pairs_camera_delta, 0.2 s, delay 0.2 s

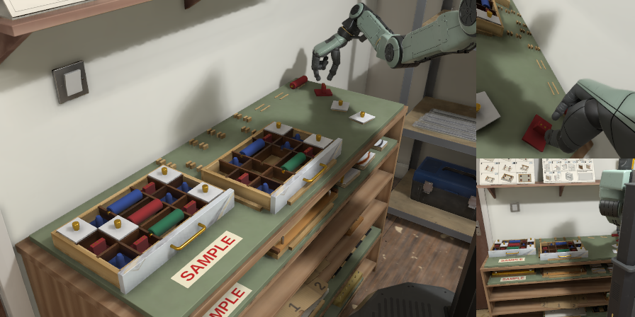R 334 -320 1875, 0 86 51, -100 2 -3, 11, tips 19 35 149, 21 78 151, 8 52 90, -13 48 80. Base. Camera 777, -1 -86 -51

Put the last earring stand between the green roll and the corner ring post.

position x=+0 y=+5 z=+0 rotation rx=+0.1 ry=+0.1 rz=+0.0 grip=+1 thumb thumb_x=+0 thumb_y=+0 thumb_z=+0 index index_x=+0 index_y=+0 index_z=+0 middle middle_x=+0 middle_y=+0 middle_z=+0 ring ring_x=+0 ring_y=+0 ring_z=+0 | base forward=+0 left=+0 turn_left=+0.0
